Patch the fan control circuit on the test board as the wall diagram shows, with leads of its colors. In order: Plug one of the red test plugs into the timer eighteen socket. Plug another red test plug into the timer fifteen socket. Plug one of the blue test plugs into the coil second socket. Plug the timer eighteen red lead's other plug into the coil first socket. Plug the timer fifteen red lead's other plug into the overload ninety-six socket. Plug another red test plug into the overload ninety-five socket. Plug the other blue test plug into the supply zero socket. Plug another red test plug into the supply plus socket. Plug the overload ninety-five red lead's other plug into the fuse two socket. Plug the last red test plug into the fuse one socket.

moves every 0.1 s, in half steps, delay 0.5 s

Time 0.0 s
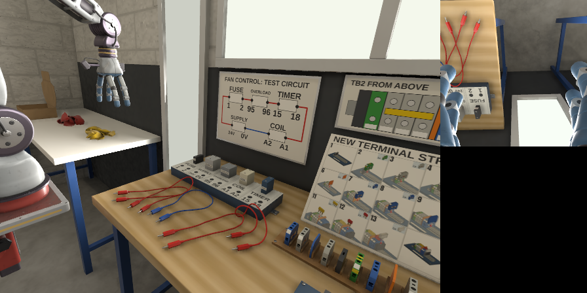C519 R401533459499600499425500566126t518426647i518574647m482574647r482426647e358437383

hold
B500498500
B500491500
B500482500
B500472500
B500464500
B500456500
B500449500
B500443500
B500437500
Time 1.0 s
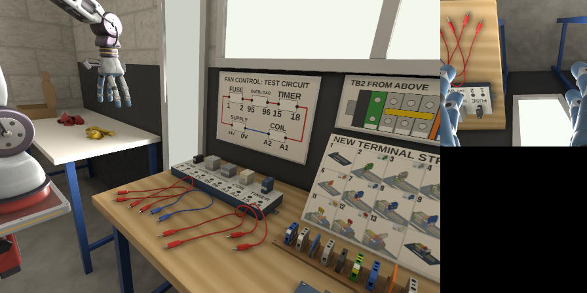C519 R404533457500600499425500566126t518426647i518574647m482574647r482426647e360437381

B500433500
B501429500
B501428500
B500427500
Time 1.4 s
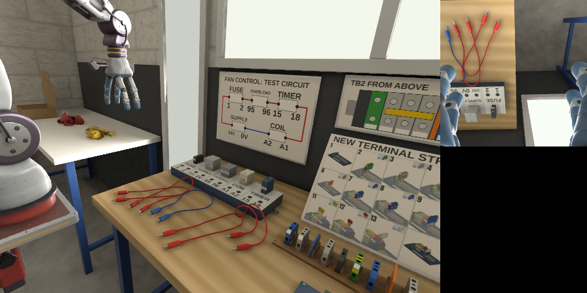C519 R417533445500600499425500566126t518426647i518574647m482574647r482426647e373437369

B499427500
B500428500
B501431500
B500435500
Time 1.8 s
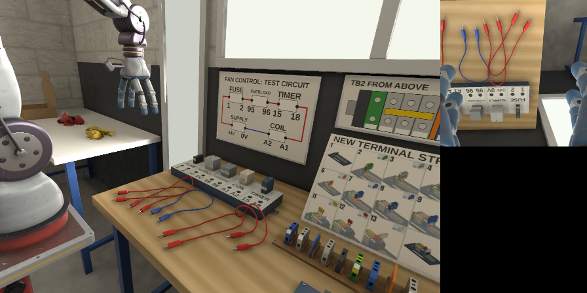C519 R437533427500600499425500566126t518426647i518574647m482574647r482426647e394437351

B500439500
B500445500
B500452500
B500460500
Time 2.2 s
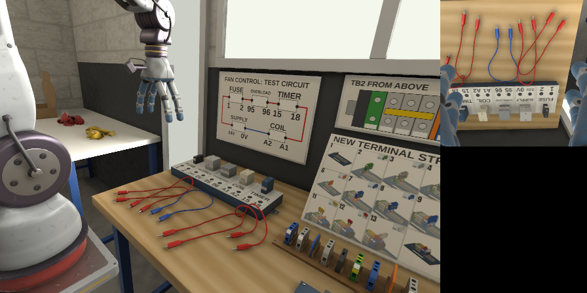C519 R460533407499600499425500566126t518426647i518574647m482574647r482426647e417437331

B500468500
B500476500
B500485500
hold
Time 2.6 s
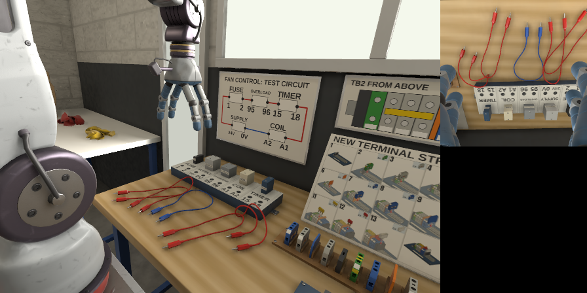C519 R480533390499600499425500566126t518426647i518574647m482574647r482426647e436437314

hold
B500500500
E510497
E534489
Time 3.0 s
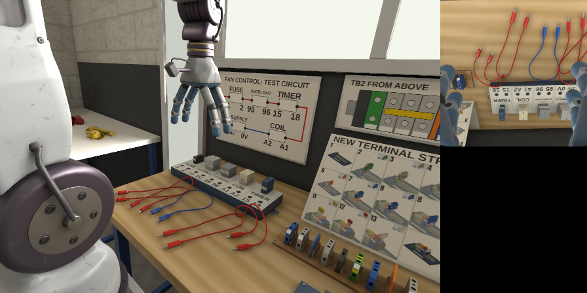C519 R490533381499600499425500566126t518426647i518574647m482574647r482426647e447437305

E568477
E602466
E625458
E633456
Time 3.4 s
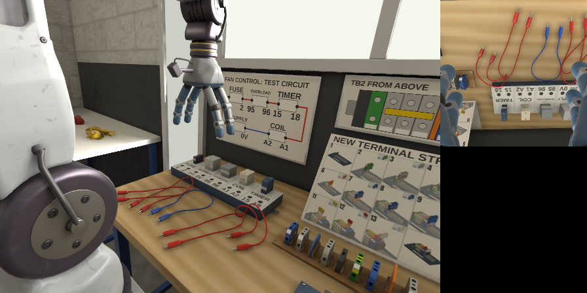C519 R491533380499600499425500566126t518426647i518574647m482574647r482426647e448437304

E624459
E598467
E562479
hold
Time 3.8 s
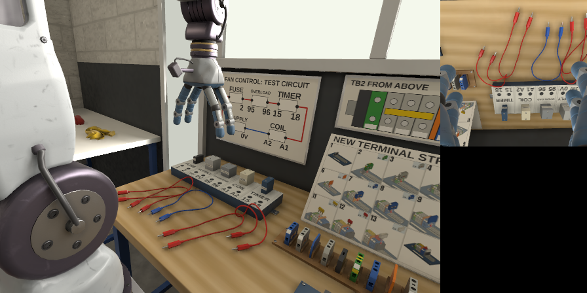C519 R491533380499600499425500566126t518426647i518574647m482574647r482426647e448437304

hold
hold
hold
hold
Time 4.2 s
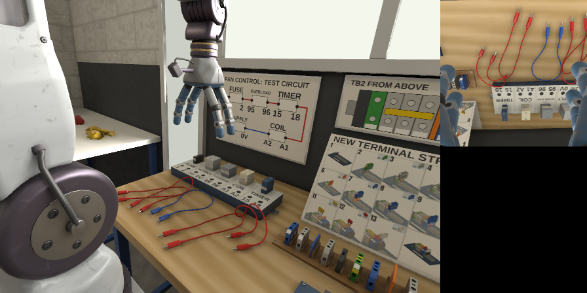C519 R491533380499600499425500566126t518426647i518574647m482574647r482426647e448437304

hold
hold
hold
hold
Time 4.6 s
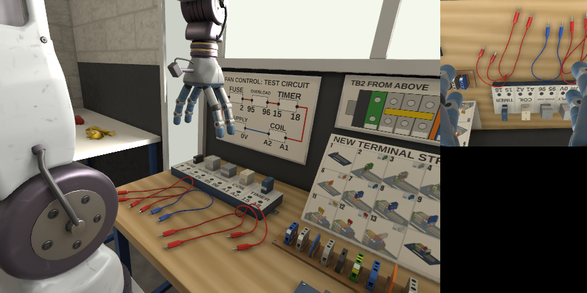C519 R491533380499600499425500566126t518426647i518574647m482574647r482426647e448437304

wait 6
R512500497497502502500t500502500i500499500m500499500r500501500
R526500492494506506500t500505500i500495500m500495500r500505500
R547498491487512513500t500508500i500492500m500492500r500508500
R562498485478520522500t500510500i500490500m500490500r500510500
R575498483471526529500t500510500i500490500m500490500r500510500
R577496482470530534500t500507500i500490500m500490500r500510500
R578498484471530539500t500506500i500489500m500489500r500511500
R578498484472532540500t500505500i500489500m500489500r500511500
R579498486474532541500t500506500i500489500m500489500r500511500
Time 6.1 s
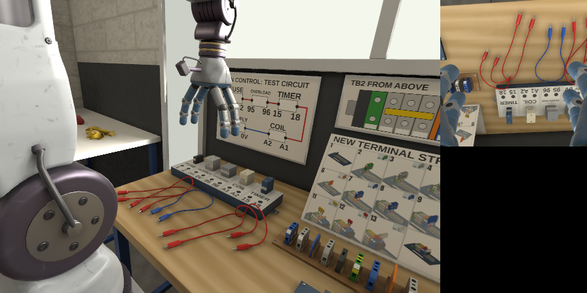C519 R496532378495600495428500569121t518432647i518568647m482568647r482432647e450437308

R579498486477530542500t500507499i500489496m500489496r500511496
R578498484482526538500t500508500i500489492m500489492r500511492
R573500483487522531500t500508499i500489488m500489488r500511488
R553500486490516521500t500508495i500496493m500496493r500504493
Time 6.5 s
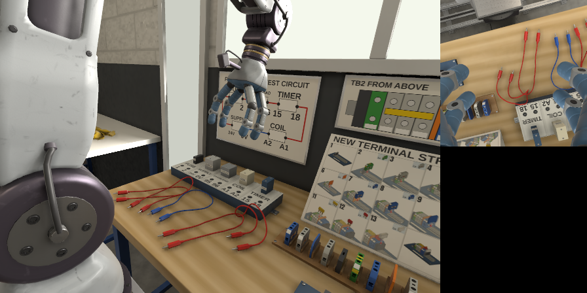C519 R511531375468593479443499582097t518442647i518556647m482556647r482444647e468440325

R535500491494508513500t500509492i500497493m500497493r500503493
R517500496t500509489i500498496m500498496r500502496
Rt500505494
R500500500500500500500t500503495
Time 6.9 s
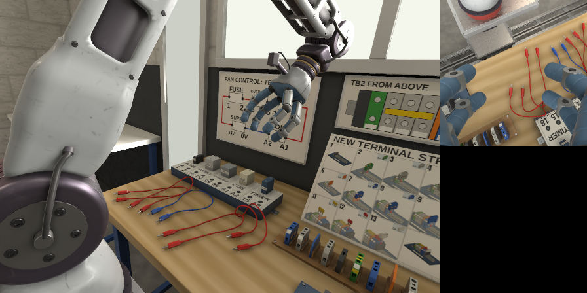C519 R526530371439575476463499593074t518451647i518541643m482541643r482459643e492450336

Rt500502498
Rt500503501i500494498m500494498r500506498
R499504503t500501499i500500499m500500499r500500499
R499512503t500500498i500501500m500501500r500499500e501510502
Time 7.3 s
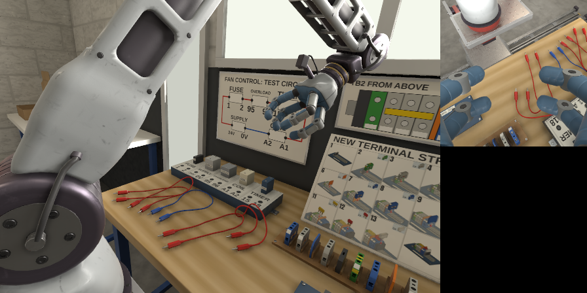C519 R535529369429567478470500595055t518463639i518534633m482534633r482466633e502456338

R501522502e502520503
R501532502e502528503
R500538500e502532503
R500548500e503536505
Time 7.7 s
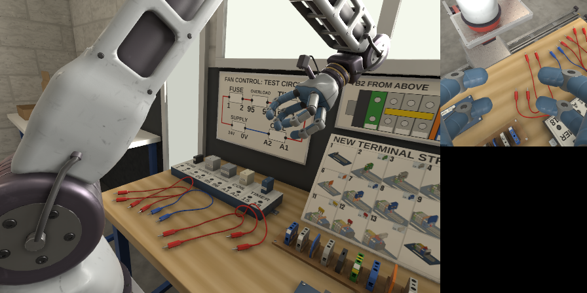C519 R535529369429567478470500595049t518467634i518532632m482532632r482468632e503456338

R500552500e503538505
R500548500e503538505
R500544500e502538503
R500544500e501538502
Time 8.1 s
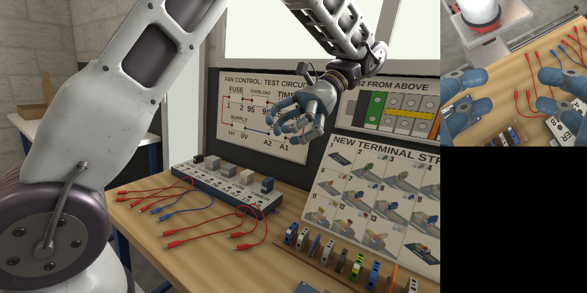C519 R535534370429567478470500595050t518467633i518532632m482532632r482468632e503460339

R500546500e501538502
R500542500e501538502
R500542500e501538502
R500540500e500538500
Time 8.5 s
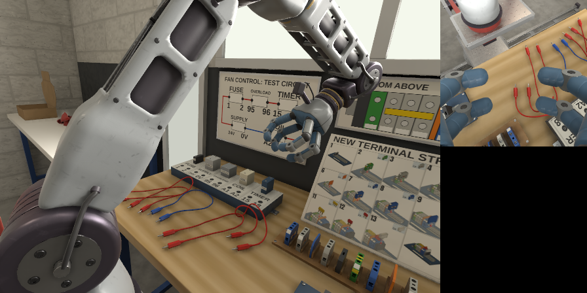C519 R535544370429567478470500595050t518467633i518532632m482532632r482468632e503468340

R499540498e500538500
R499542498e500540500
R499542498e500540500
R500540500e500540500
